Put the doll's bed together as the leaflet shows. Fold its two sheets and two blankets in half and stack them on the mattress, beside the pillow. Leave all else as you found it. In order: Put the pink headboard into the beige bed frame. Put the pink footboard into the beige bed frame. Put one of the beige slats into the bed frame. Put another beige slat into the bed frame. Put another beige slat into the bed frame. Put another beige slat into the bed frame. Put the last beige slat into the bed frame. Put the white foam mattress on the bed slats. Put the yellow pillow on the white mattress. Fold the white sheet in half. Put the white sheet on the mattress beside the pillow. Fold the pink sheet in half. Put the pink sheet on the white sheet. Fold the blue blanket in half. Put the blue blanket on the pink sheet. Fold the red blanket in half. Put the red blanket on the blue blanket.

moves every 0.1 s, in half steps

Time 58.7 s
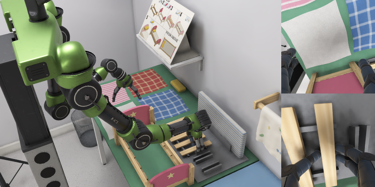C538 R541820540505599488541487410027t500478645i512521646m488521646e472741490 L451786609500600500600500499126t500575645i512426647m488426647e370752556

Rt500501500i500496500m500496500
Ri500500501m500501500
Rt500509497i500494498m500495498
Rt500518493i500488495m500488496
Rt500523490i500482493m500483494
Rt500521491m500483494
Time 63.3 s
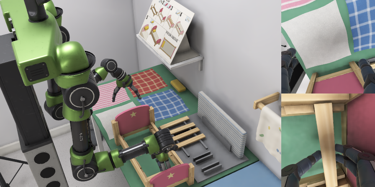C538 R498808493510597479541477412022t500480644i512520646m488520646e417753463 L451786609500600500600500499126t500575645i512426647m488426647e370752556

R497512499
R497510499
R499510498
R499508498
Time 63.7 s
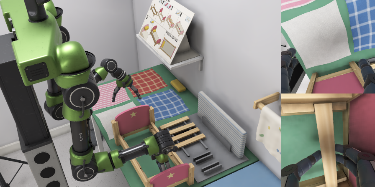C538 R498810493510597478541476412022t500480644i512520646m488520646e417753463 L451786609500600500600500499126t500575645i512426647m488426647e370752556

R500508500
hold
R498506501
R497498499
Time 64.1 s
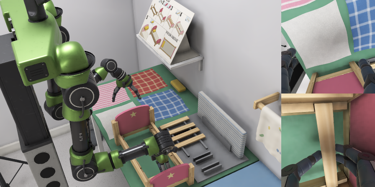C538 R498811493510597478541476412022t500481644i512520646m488520646e417753463 L451786609500600500600500499126t500575645i512426647m488426647e370752556

hold
hold
hold
Rt500511496i500491498m500491498
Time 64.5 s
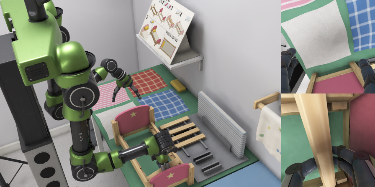C538 R498811493510597478541476412000t500496638i512505641m488505641e417753463 L451786609500600500600500499126t500575645i512426647m488426647e370752556

Rt500507498i500495499m500495499
Rt500507498i500494499m500494499
Rt500491507i500505505m500505505
Rt500492507i500504505m500504505
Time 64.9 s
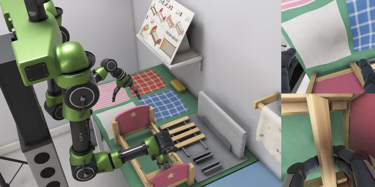C538 R498811493510597478541476412000t500494642i512507645m488507644e417753463 L451786609500600500600500499126t500575645i512426647m488426647e370752556

Rt500495505i500502503m500502503
Rt500501502i500497501m500497501
Rt500496500i500503500m500503500
Ri500504500m500504500
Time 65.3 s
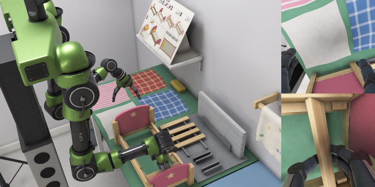C538 R498811493510597478541476412003t500489645i512509647m488509646e417753463 L451786609500600500600500499126t500575645i512426647m488426647e370752556

hold
hold
Rt500497500i500504500m500504500
hold
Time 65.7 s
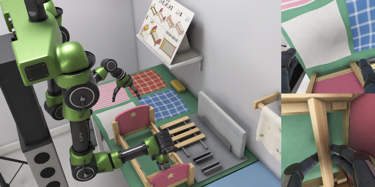C538 R498811493510597478541476412011t500485645i512513647m488513646e417753463 L451786609500600500600500499126t500575645i512426647m488426647e370752556

hold
hold
Rt500497500i500504500m500504500
Rm500503500
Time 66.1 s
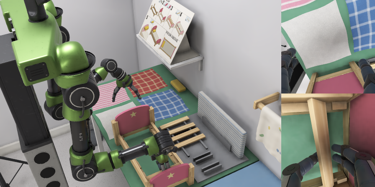C538 R498811493510597478541476412017t500483645i512516647m488516646e417753463 L451786609500600500600500499126t500575645i512426647m488426647e370752556

hold
Ri500501500
Rt500497500i500503500m500504500
Rt500497500
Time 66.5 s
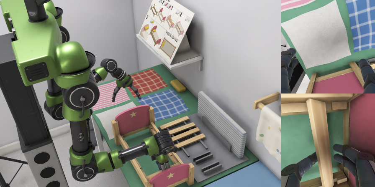C538 R498811493510597478541476412022t500480645i512519647m488519647e417753463 L451786609500600500600500499126t500575645i512426647m488426647e370752556

hold
Rm500501500
Rt500497500i500503500m500503500
hold
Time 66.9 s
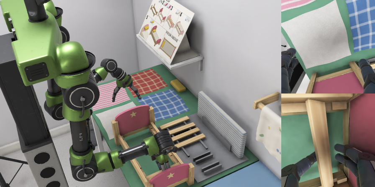C538 R498811493510597478541476412028t500477645i512522647m488522647e417753463 L451786609500600500600500499126t500575645i512426647m488426647e370752556

Rm500502500
hold
Rt500497500i500503500m500503500
hold
Rm500502500
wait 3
R497496503
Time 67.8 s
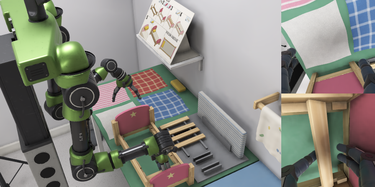C538 R498811493510597478541476412036t500473645i512526647m488526647e417753463 L451786609500600500600500499126t500575645i512426647m488426647e370752556

R496494508
R495490510
R493490511
R494488508
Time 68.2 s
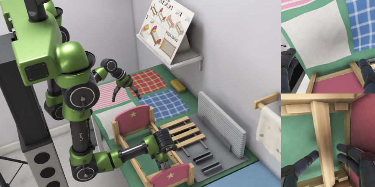C538 R497810494511597478541476412036t500473645i512526647m488526647e417753463 L451786609500600500600500499126t500575645i512426647m488426647e370752556

R496488506
R497486503
R498486501
R498488501
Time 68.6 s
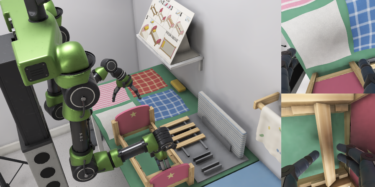C538 R497808495511597478541476412036t500473645i512526647m488526647e417753462 L451786609500600500600500499126t500575645i512426647m488426647e370752556

hold
hold
hold
hold
R499500496t500502500i500498500m500498500
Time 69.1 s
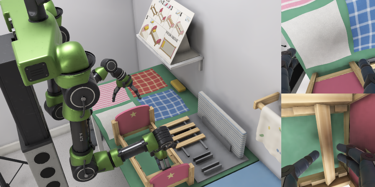C538 R497807495511597478541476412036t500473645i512526647m488526647e417753462 L451786609500600500600500499126t500575645i512426647m488426647e370752556

R501500496t500506499i500495499m500495499
R500500494t500502500i500498500m500498500
R502498493t500506499i500495499m500495499
R502498493t500510497i500492498m500492498
